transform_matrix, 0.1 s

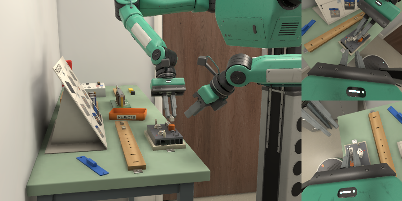R 498 91 101, 18 54 -83, 95 -31 0, 11. L 479 186 125, 27 -68 -68, -93 -38 1, 22. Base. Camera 1066 1077 388, -44 -87 -21, -89 45 -1
right matrix: 0.258 0.950 0.176 0.498 0.785 -0.312 0.535 0.091 0.563 0.000 -0.826 0.101; gripper: 0.011
left matrix: 0.262 -0.926 0.273 0.479 -0.624 -0.378 -0.684 0.186 0.736 0.009 -0.677 0.125; gripper: 0.022
base: 0.000 0.000 0.000

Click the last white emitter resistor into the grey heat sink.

right matrix: 0.250 0.954 0.169 0.497 0.788 -0.301 0.537 0.110 0.563 -0.001 -0.827 0.088; gripper: 0.000
left matrix: 0.262 -0.926 0.273 0.479 -0.625 -0.378 -0.683 0.186 0.735 0.008 -0.678 0.125
